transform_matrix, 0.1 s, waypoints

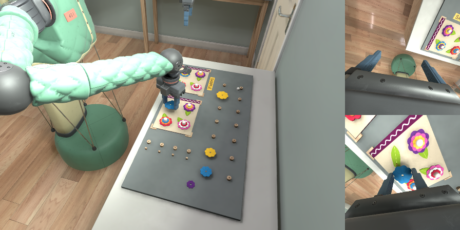R 683 -302 55, 0 0 -100, 89 -45 0, 48. L 668 176 208, 0 0 -100, 0 -100 0, 110. Camera 838 -1006 739, -14 68 -72, 98 21 0
right matrix: 0.447 0.894 0.000 0.683 0.894 -0.447 0.003 -0.302 0.003 -0.002 -1.000 0.055; gripper: 0.048
left matrix: 1.000 0.001 0.000 0.668 0.001 -1.000 0.001 0.176 0.000 -0.001 -1.000 0.208; gripper: 0.110

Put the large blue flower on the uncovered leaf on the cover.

right matrix: 0.443 0.896 -0.002 0.682 0.896 -0.443 0.005 -0.280 0.003 -0.003 -1.000 0.047
left matrix: 1.000 0.000 -0.001 0.668 0.000 -1.000 0.001 0.176 -0.001 -0.001 -1.000 0.208
